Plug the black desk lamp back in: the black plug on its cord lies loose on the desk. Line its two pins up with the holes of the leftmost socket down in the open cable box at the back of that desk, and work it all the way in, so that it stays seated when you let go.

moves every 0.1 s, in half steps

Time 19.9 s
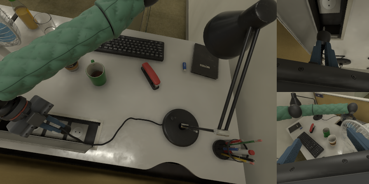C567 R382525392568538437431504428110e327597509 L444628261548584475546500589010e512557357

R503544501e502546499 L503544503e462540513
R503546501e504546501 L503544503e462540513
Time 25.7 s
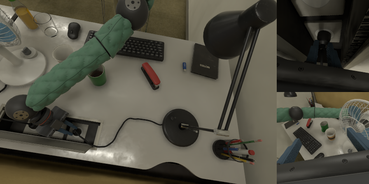C567 R382549392568538437431504428110e326621509 L442661262551581473547500588020e505582360

L466440523
L458426525500500500515
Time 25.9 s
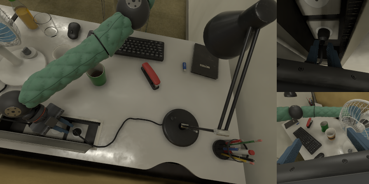C567 R382549392568538437431504428110e326621509 L438655264551581473547500588020e505579359

L454418527
L456416524500500500540
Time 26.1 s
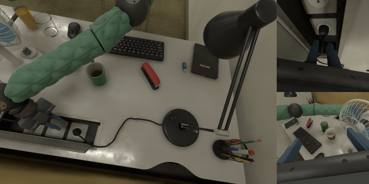C567 R382549392568538437431504428110e326621509 L433647267551581473547500588022e504576358

L461420516500500500540
L471434508500500500536e444476516
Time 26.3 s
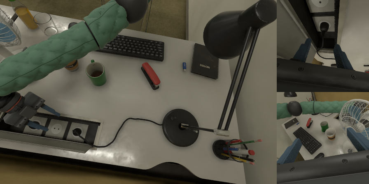C567 R382549392568538437431504428110e326621509 L428638268551581472547500588062e501571358

L479446505
L486460507
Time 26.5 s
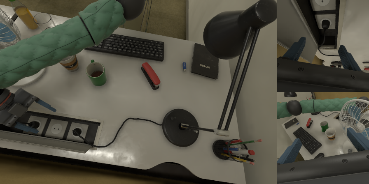C567 R382549392568538437431504428110e326621508 L425633269551581473547500588080e499569358

L495476504
hold
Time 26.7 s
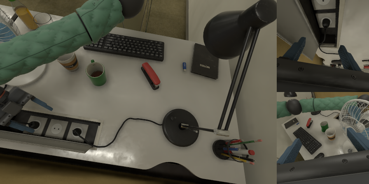C567 R382549392568538437431504428110e326620508 L424630269551581472547500588080e499568358

hold
hold
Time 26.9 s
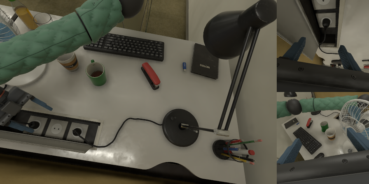C567 R382549392568538437431504428110e326620508 L424630269551581473547500588080e499568358

L503496503
hold
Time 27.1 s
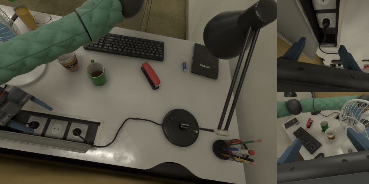C567 R382549392568538437431504428110e326621509 L424630269551581473547500588080e499568358

hold
hold
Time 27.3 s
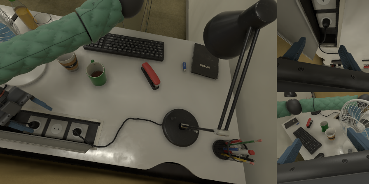C567 R382549392568538437431504428110e326621509 L424630269551581473547500588080e499568358

hold
hold
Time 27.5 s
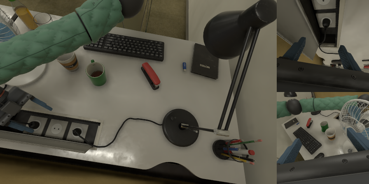C567 R382549392568538437431504428110e326621509 L424630269551581473547500588080e499568358

hold
hold
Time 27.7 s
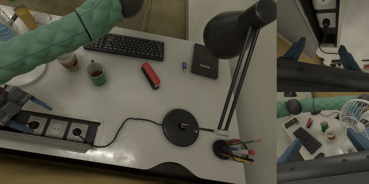C567 R382549392568538437431504428110e326621509 L424630269551581473547500588080e499568358

hold
hold
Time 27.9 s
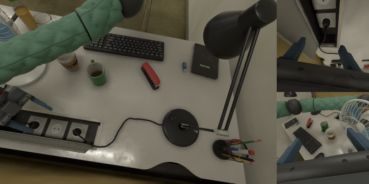C567 R382549392568538437431504428110e326621509 L424630269551581473547500588080e499568358

hold
hold
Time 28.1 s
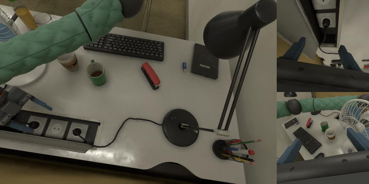C567 R382549392568538437431504428110e326621509 L424630269551581473547500588080e499568358

done
